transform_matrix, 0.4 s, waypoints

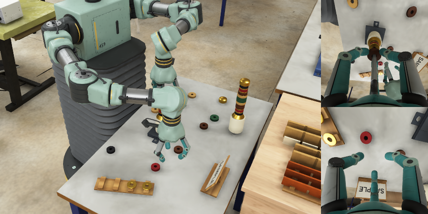R 626 -213 69, 0 0 -100, 13 99 0, 57, tips 0 -36 146, 31 18 146, -31 18 146. L 489 -92 174, 0 0 -100, 65 76 0, 29, tips 0 22 146, 20 -12 146, -19 -11 146. Base. Camera 1112 -852 888, -51 61 -61, 76 65 1
right matrix: -0.992 0.129 -0.001 0.626 0.129 0.992 0.004 -0.213 0.002 0.004 -1.000 0.069; gripper: 0.057; thumb: 0.000 -0.036 0.146; index: 0.031 0.018 0.146; middle: -0.031 0.018 0.146
left matrix: -0.764 0.645 0.001 0.489 0.645 0.764 -0.003 -0.092 -0.003 -0.002 -1.000 0.174; gripper: 0.029; thumb: 0.000 0.022 0.146; index: 0.020 -0.012 0.146; middle: -0.019 -0.011 0.146
base: 0.000 0.000 0.000

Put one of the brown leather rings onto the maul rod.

right matrix: -0.992 0.129 -0.001 0.625 0.129 0.992 0.004 -0.214 0.002 0.004 -1.000 0.069; gripper: 0.056; thumb: 0.000 -0.037 0.146
left matrix: -0.766 0.643 -0.003 0.489 0.643 0.766 -0.003 -0.092 0.000 -0.004 -1.000 0.170; gripper: 0.013; thumb: 0.000 0.014 0.143; index: 0.011 -0.006 0.142; middle: -0.010 -0.005 0.142
base: 0.000 0.000 0.001
